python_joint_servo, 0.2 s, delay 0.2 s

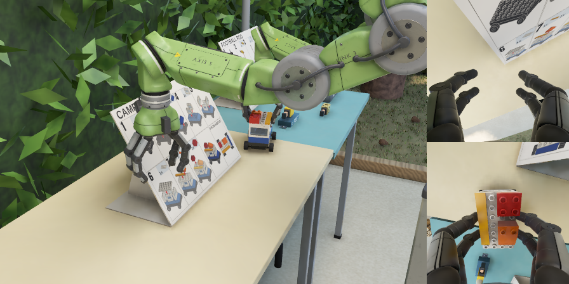R joints 16 12 9 79 136 126 97, 501 -315 97, 0 0 -100, 92 39 0, 58, tips 19 -37 146, 18 37 146, -18 37 146, -18 -37 147. L joints 7 -32 80 49 40 -119 101, 452 243 160, 2 0 -100, -38 -93 0, 71, tips 18 43 146, 18 -43 145, -18 -43 145, -18 43 145. Torso joints 831. Base. Camera -162 934 629, 51 -76 -40, -83 -56 0
right.servo_j([0.273, 0.210, 0.162, 1.385, 2.371, 2.191, 1.700])
right.gripper.move(0.058)
right.move_thumb(0.019, -0.037, 0.146)
right.move_index(0.018, 0.037, 0.146)
right.move_middle(-0.018, 0.037, 0.146)
right.move_ring(-0.018, -0.037, 0.147)
left.servo_j([0.127, -0.553, 1.400, 0.850, 0.707, -2.070, 1.757])
left.gripper.move(0.071)
left.move_thumb(0.018, 0.043, 0.146)
left.move_index(0.018, -0.043, 0.145)
left.move_middle(-0.018, -0.043, 0.145)
left.move_ring(-0.018, 0.043, 0.145)
torso.move(0.831)
base.move(0.000, 0.000, 0.000)

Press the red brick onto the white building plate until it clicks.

right.servo_j([0.274, 0.189, 0.194, 1.415, 2.330, 2.256, 1.658])
right.gripper.move(0.044)
right.move_thumb(0.019, -0.023, 0.144)
right.move_index(0.018, 0.016, 0.142)
right.move_middle(-0.018, 0.017, 0.142)
right.move_ring(-0.018, -0.017, 0.143)
left.servo_j([0.127, -0.555, 1.401, 0.851, 0.707, -2.070, 1.756])
left.move_middle(-0.018, -0.044, 0.146)
